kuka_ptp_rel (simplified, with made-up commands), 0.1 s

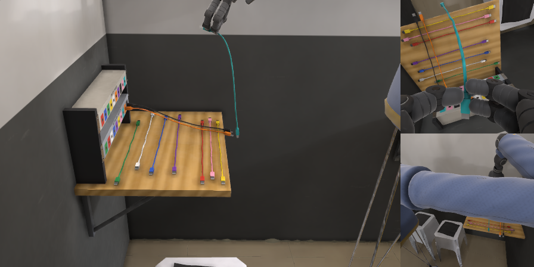R joints 108 98 -90 124 -82 1 47, 559 -616 1307, 40 9 -91, 28 94 21, 4, tips 0 -16 159, 15 7 160, -15 14 161. Torso joints 927. Base. Camera 593 594 1557, 0 -88 -47, -100 -1 1

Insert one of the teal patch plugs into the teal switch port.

PTP_REL {A1 -2.71, A2 1.55, A3 1.39, A4 0.15, A5 1.46, A6 -0.27, A7 0.43}
GRIP(0.0)
SET_torso({t1 0.8})
